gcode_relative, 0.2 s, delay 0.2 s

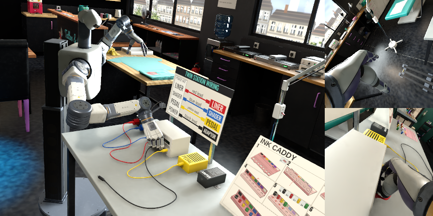R 526 -376 21, 19 14 -97, 51 -86 -3, 1, tips 18 35 106, 19 56 108, 6 45 63, -10 43 56, -22 41 51. L 299 359 322, 0 0 -100, -100 0 0, 96, tips 15 12 123, 21 -106 124, 4 -106 125, -13 -107 122, -28 -104 102. Base. Camera 537 -1698 726, -1 94 -35, 99 5 11

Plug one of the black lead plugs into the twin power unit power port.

T1 G91 G1 X-2.9 Y-1.2 Z-0.1 A0.0 B0.0 C0.0 S0.0
T1 M100 (thumb) 0.0 2.0 -0.9
T1 M100 (index) 1.0 -2.1 -1.1
